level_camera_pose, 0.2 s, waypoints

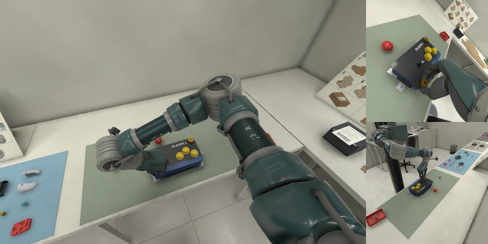R -100 543 282, 0 100 0, 90 0 44, 15, tips 14 30 125, 25 62 125, 6 60 125, -10 43 56, -22 42 51. Base. Head -20 46. Camera 608, 0 72 70, 100 0 0
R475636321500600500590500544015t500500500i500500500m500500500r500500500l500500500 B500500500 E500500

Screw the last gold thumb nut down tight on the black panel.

R475636321499600500600500492000t504526491i497488496m500490495l501499501
